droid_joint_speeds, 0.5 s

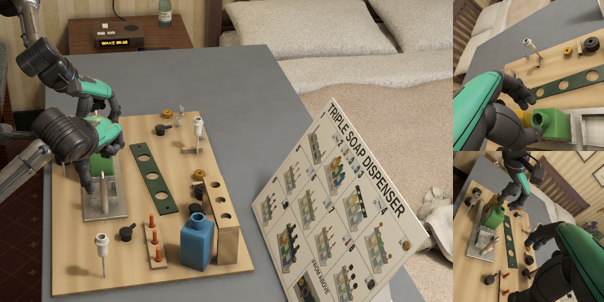R joints 89 76 -51 105 125 -73 -41, 489 -237 234, 15 22 -96, 31 92 26, 75, tips 15 1 124, 24 89 125, 6 93 125, -10 40 66, -21 39 60. L joints 124 22 -96 108 73 -100 108, 504 19 151, 2 3 -100, -89 -45 -3, 31, tips 15 -23 124, 24 -70 125, 6 -70 125, -10 -40 66, -22 -39 59. Torso joints 168. Base. Camera 483 -1174 902, 20 80 -56, 98 -22 4

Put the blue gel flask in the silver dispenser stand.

[0.08, 0.04, -0.13, 0.28, -0.90, 0.28, 1.38, 0.55, 0.000, 0.018, 0.000, -0.001, -0.020, 0.000, 0.000, -0.025, 0.000, 0.000, 0.000, 0.000, 0.000, 0.000, 0.000, 0.09, 0.82, 0.11, 0.56, -0.11, 0.53, -1.04, 0.67, 0.000, 0.000, 0.000, 0.000, 0.000, 0.000, 0.000, 0.000, 0.000, 0.000, 0.000, 0.000, 0.000, 0.000, 0.000, 0.001, 0.000, 0.000, 0.000]
